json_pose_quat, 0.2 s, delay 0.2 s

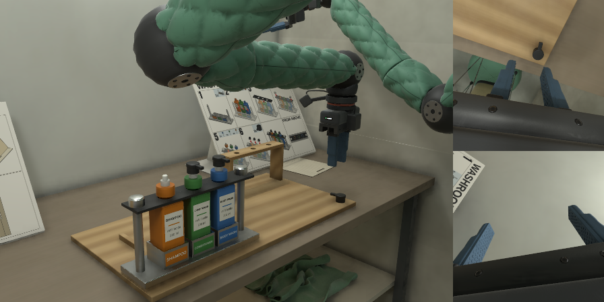R 936 -292 466, 60 76 -25, -18 44 88, 110. L 571 -161 126, 0 0 -100, 10 -99 0, 38. Base. Camera 7 753 444, 69 -67 -28, -70 -72 0
{"right": {"position": [0.936, -0.292, 0.466], "rotation": [0.318, 0.100, 0.785, 0.522], "gripper": 0.110}, "left": {"position": [0.571, -0.161, 0.126], "rotation": [0.002, -0.999, -0.052, 0.001], "gripper": 0.038}, "base": [0.000, 0.000, 0.000]}

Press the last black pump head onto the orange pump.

{"right": {"position": [0.936, -0.291, 0.466]}, "left": {"position": [0.568, -0.186, 0.060], "rotation": [-0.001, -0.998, -0.062, -0.002]}}
